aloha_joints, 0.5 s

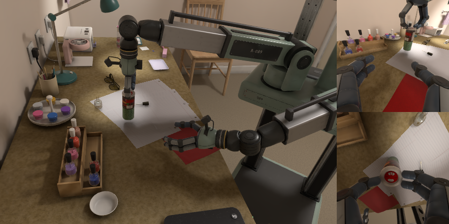R joints 45 98 197 0 -98 99, 478 -607 142, 0 0 -100, -81 -58 0, 39, tips 0 -32 131, 12 25 130, -12 23 131. L joints -37 74 125 89 -39 -10, 518 -379 96, 21 -95 -23, -98 -21 0, 80, tips 0 49 145, 12 -48 147, -12 -48 147. Torso joints 544. Camera 1099 -67 656, -70 -41 -58, -55 83 8
[-0.648, 1.289, 0.125, 1.556, -0.687, -0.169, 0.63, 0.000, 0.049, 0.145, 0.012, -0.048, 0.147, -0.012, -0.048, 0.147, 0.794, 1.707, 0.197, -0.001, -1.710, 1.728, 0.31, 0.000, -0.032, 0.131, 0.012, 0.025, 0.130, -0.012, 0.023, 0.131, 0.544]

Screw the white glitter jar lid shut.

[-0.648, 1.288, 0.124, 1.556, -0.687, -0.169, 0.64, 0.000, 0.050, 0.146, 0.012, -0.049, 0.147, -0.012, -0.048, 0.147, 0.873, 1.671, 0.215, -0.007, -1.667, 1.722, 0.19, 0.000, -0.012, 0.121, 0.012, 0.008, 0.123, -0.012, 0.008, 0.124, 0.544]
